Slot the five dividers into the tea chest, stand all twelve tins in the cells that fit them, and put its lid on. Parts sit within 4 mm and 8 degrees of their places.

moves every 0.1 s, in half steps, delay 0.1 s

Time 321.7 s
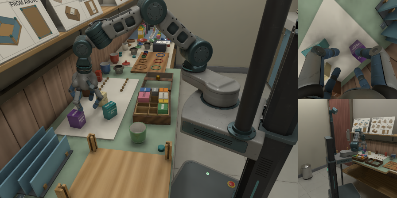C532 R422621434483599503405483525066t500457658i543500657m500543657r458500657e498530449

R449500467501500506500
R470502483
hold
hold
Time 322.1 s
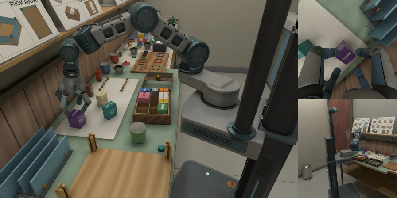C532 R415621430481598504405481525066t500457658i543500657m500543657r458500657e493534445

R502498500
hold
hold
R500512500499500496500
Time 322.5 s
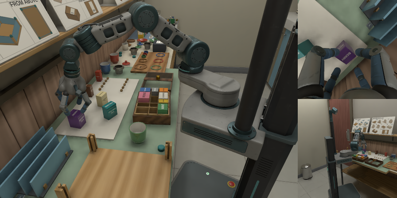C532 R415621430480598504405480525066t500457658i543500657m500543657r458500657e493534445

R500524500498500489500
R498530500496500487500
R498528500496500485500
R498522502498500486500
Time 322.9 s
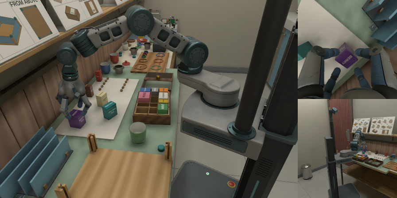C532 R415627430489599501404489526066t500457658i543500657m500543657r458500657e488538445

R498520500500500488500t500507500i495500500m500494500r506500500
R500518500499500492500t500513500i489500500m500488500r512500500
R500512500499500494500t500512500i489500500m500488500r512500500
R500506502t500506500i490500500m500495500r505500500
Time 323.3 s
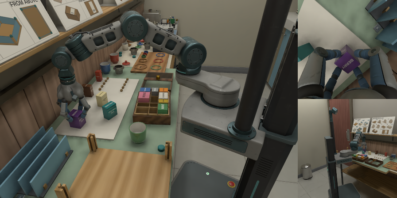C532 R415630430497600501403496526051t500466658i534500657m500536658r467500658e484541444

Rt500499499i496500500m500500499
Rt500505498i498500499m500494498r504500499
Rt500509497i493500497m500488496r510500497
R500500500t500513496i487500495m500483494r515500494
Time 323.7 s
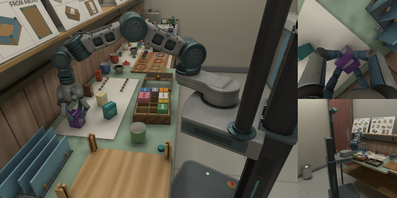C532 R415630430497600501403497526050t500466658i533500657m500536658r468500658e483542444

R502488500501500506500m500483494r515500494
R504472499502500514500i487500495
R510452500503500521500r514500495
R518442501503500519500
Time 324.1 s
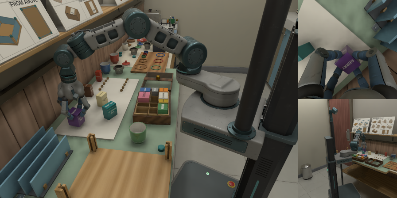C532 R415627430490599502404490526049t500467658i532500657m500535658r469500657e487539444

R536434506500498502500
R555434509498496486500
R573450514497494479500
R586470516499492482500
